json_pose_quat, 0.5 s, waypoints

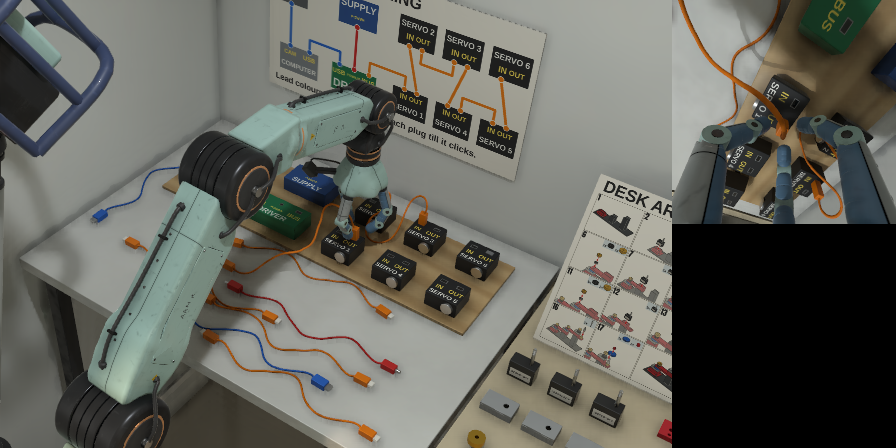R 568 -26 73, -1 0 -100, 100 1 -1, 35, tips 0 -26 147, 22 13 147, -22 13 147. Base. Camera -564 -673 1152, 66 40 -64, 56 -83 5
{"arm": {"position": [0.568, -0.026, 0.073], "rotation": [0.005, -0.705, -0.710, 0.003], "gripper": 0.035, "thumb": [0.000, -0.026, 0.147], "index": [0.022, 0.013, 0.147], "middle": [-0.022, 0.013, 0.147]}, "base": [0.000, 0.000, 0.000]}

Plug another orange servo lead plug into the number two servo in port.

{"arm": {"position": [0.579, -0.026, 0.127], "rotation": [-0.015, -0.704, -0.709, -0.019], "gripper": 0.036}}
